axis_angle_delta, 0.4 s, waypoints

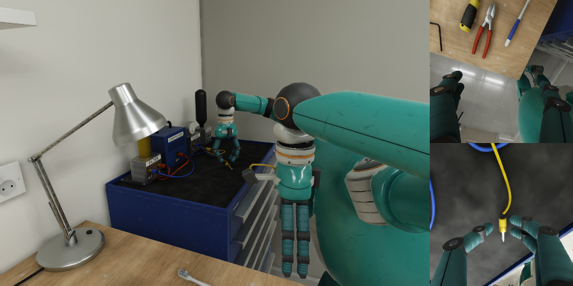R 400 -290 36, -2 2 -100, -88 -48 0, 28, tips 0 -23 145, 12 22 147, -12 23 147. L 236 301 114, 0 0 -100, 0 -100 0, 126, tips 0 75 145, 12 -74 147, -12 -74 147. Base. Camera 309 719 418, 13 -95 -30, -99 -13 -2

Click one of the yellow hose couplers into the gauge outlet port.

right position: -0.2 0.3 -1.9; rotation: -0.02 -0.02 -1.00 0.8; gripper: 1.7; thumb: 0.0 0.6 0.0; index: 0.0 -0.7 0.0; middle: 0.0 -0.7 0.0
base: 0.0 0.0 0.0
